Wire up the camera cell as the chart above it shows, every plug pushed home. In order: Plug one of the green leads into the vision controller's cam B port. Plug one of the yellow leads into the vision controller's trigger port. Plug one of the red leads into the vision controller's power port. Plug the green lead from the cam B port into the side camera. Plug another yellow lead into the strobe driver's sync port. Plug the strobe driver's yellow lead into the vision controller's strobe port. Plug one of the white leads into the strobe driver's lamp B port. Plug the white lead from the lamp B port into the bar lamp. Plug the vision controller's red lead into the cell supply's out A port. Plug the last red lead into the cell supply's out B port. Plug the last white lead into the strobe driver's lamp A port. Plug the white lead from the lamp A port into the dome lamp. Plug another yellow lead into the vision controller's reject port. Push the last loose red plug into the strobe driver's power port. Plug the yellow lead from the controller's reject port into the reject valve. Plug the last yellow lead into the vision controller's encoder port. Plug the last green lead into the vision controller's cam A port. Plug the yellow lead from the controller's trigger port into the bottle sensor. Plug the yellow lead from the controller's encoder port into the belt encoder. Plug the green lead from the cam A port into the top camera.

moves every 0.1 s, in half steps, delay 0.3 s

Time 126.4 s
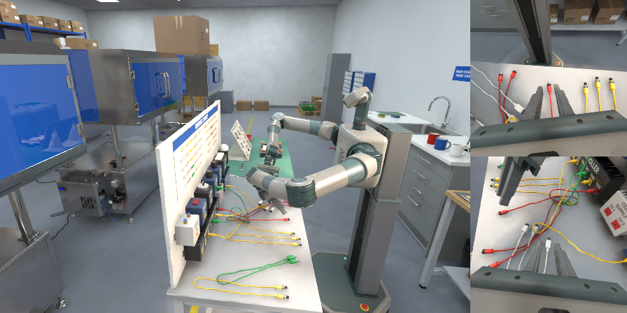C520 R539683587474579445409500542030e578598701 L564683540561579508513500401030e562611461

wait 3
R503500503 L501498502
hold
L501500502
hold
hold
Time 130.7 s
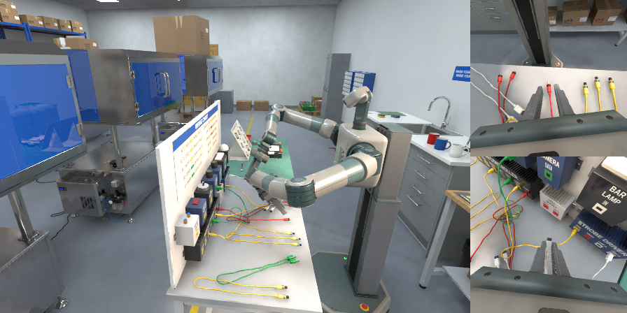C520 R518663598453586478459500591015e574581691 L564683540562578507511500401030e561612462

R412466539498538514500e484500468
R419480526500522508500
R437490517
R462496510
hold
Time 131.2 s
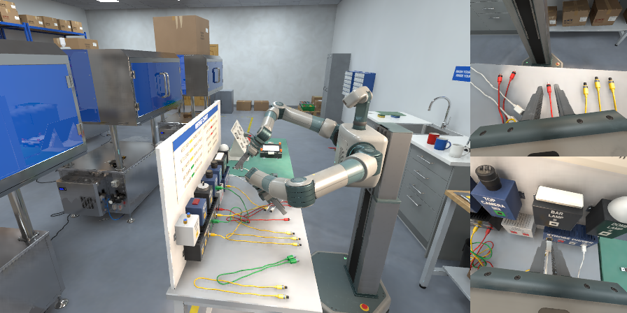C520 R499650610440580505509500600015e572576683 L564683540562578507511500401030e561612462

hold
hold
hold
R495498503499500502500
R491496503
R487496502
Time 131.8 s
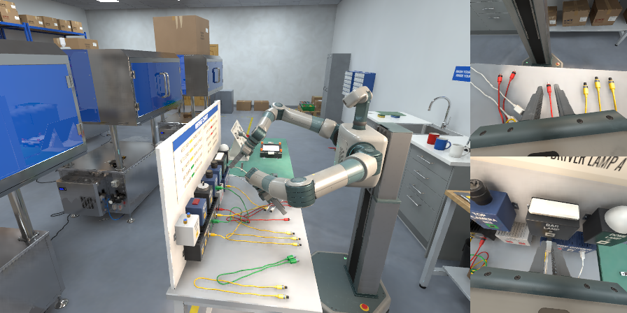C520 R492650612439579507512500599015e571577681 L564683540562578507511500401030e562612462

R487496502
R484498504
R484498504
R482498505
R480496505
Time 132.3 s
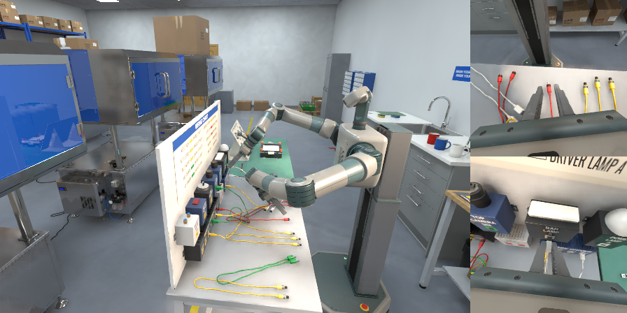C520 R490650612439579507512500599015e571577681 L564683540562578507511500401030e562612462

R478498504
R477498506
R478498504
hold
R493498504
